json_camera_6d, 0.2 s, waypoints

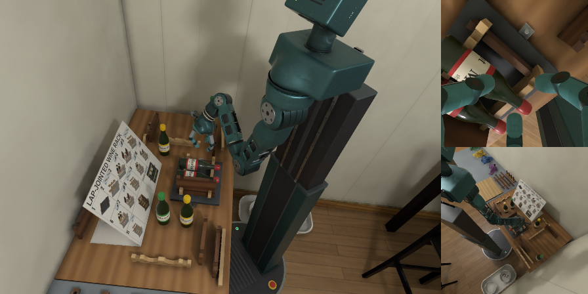R -76 -11 1227, -6 73 68, 99 -6 15, 48, tips 0 -32 152, 28 16 152, -28 16 153. Base. Camera 1026, 10 -70 -71
{"arm": {"position": [-0.076, -0.011, 1.227], "rotation": [-0.151, -0.677, 0.720, 0.987, -0.057, 0.153], "gripper": 0.048, "thumb": [0.000, -0.032, 0.152], "index": [0.028, 0.016, 0.152], "middle": [-0.028, 0.016, 0.153]}, "base": [0.000, 0.000, 0.000]}

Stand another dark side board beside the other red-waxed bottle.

{"arm": {"position": [-0.059, -0.049, 1.274], "rotation": [-0.075, -0.690, 0.720, 0.996, -0.011, 0.093], "gripper": 0.048, "thumb": [0.000, -0.033, 0.153], "index": [0.028, 0.016, 0.152], "middle": [-0.028, 0.016, 0.152]}, "base": [0.001, 0.000, 0.000]}
